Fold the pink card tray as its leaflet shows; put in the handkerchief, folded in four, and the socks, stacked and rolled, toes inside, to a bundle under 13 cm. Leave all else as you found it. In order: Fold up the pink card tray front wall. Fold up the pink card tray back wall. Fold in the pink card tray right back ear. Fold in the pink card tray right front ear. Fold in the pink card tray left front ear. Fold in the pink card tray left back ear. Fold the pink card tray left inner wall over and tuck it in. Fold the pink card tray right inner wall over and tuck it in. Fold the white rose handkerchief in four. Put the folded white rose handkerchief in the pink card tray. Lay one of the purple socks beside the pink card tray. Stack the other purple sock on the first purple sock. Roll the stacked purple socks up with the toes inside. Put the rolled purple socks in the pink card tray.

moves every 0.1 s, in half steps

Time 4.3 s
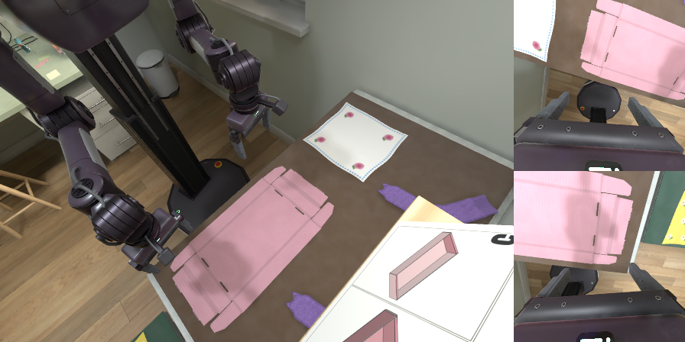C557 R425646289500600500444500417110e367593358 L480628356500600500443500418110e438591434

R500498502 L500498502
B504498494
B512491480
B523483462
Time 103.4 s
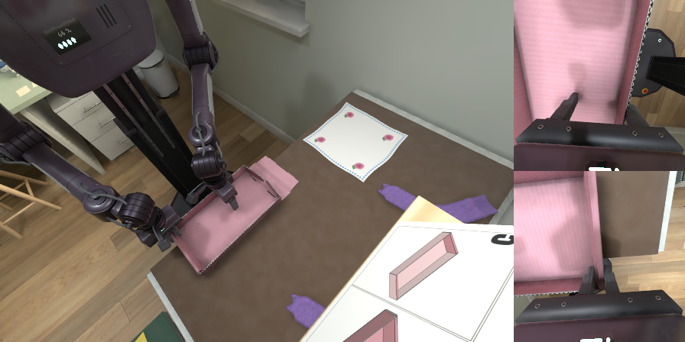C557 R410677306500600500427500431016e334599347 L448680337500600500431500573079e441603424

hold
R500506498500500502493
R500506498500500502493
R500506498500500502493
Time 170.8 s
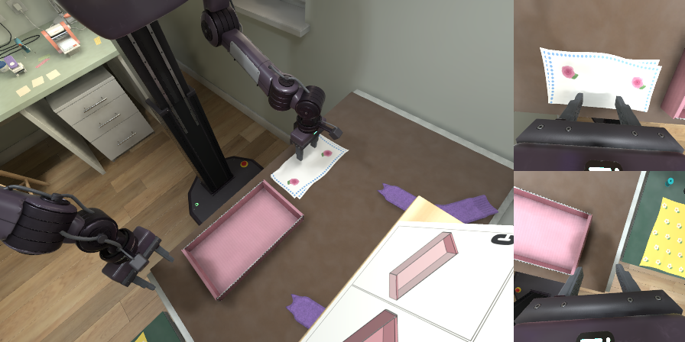C557 R418650274518596480456490411061e349532297 L518667371500600500427500431060e460587433

R498500490504506500500
R500498500
hold
hold
hold
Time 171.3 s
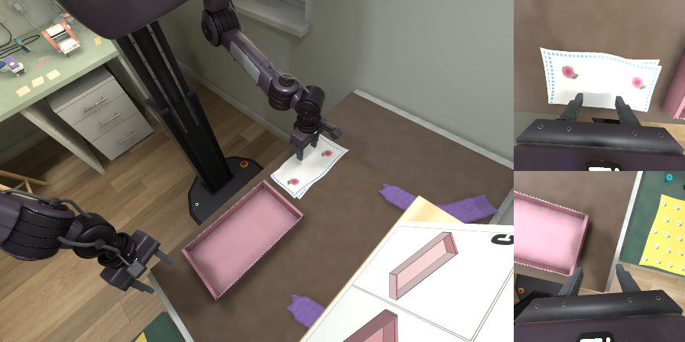C557 R418650274518597481455491411061e350532297 L518667371500600500427500431060e460587433

hold
R504500504 L502500502
hold
hold
hold
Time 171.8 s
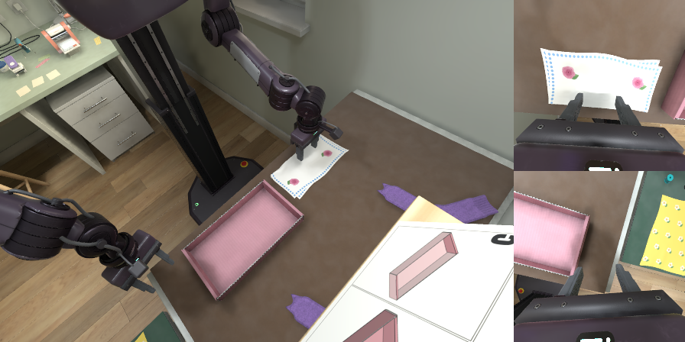C557 R419651274518597481455491411061e350533297 L518667371500600500427500431060e460587433

L502520498
L504542496
L502550494
L504546494
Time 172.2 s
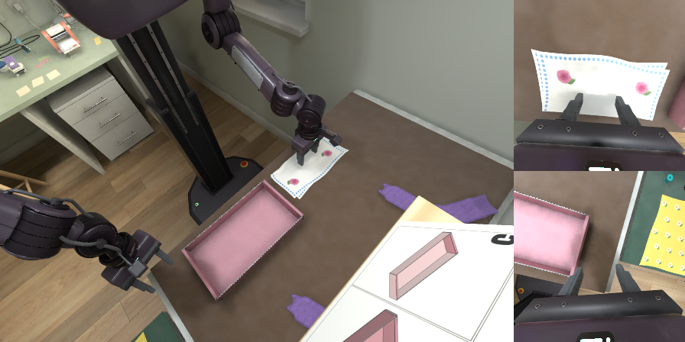C557 R418650274518597481455491411061e350532297 L519675369500600500427500431060e461587428

L502532498
L500516502e510500498
L498508504
L500506504
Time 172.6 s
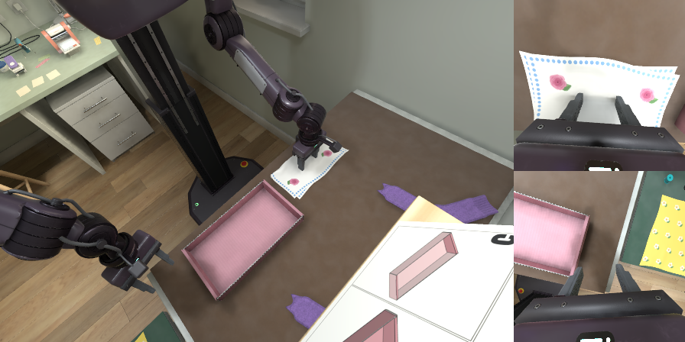C557 R419650274518597481455491411061e350532297 L519680369500600500427500431060e462587427

hold
hold
L500500502500500500496
hold
hold
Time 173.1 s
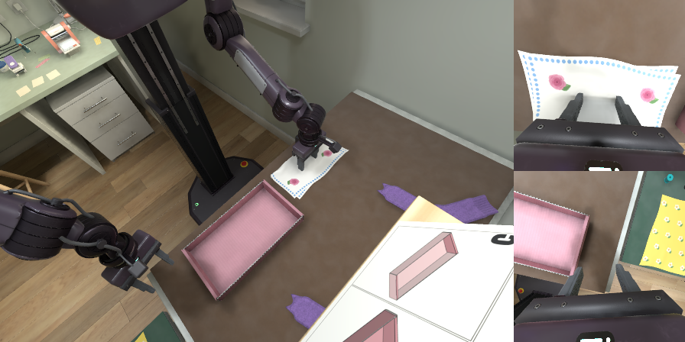C557 R419651274518597481455491411061e350532297 L519680369500600500427500431060e463587427

hold
hold
hold
L500502502500500500496
hold
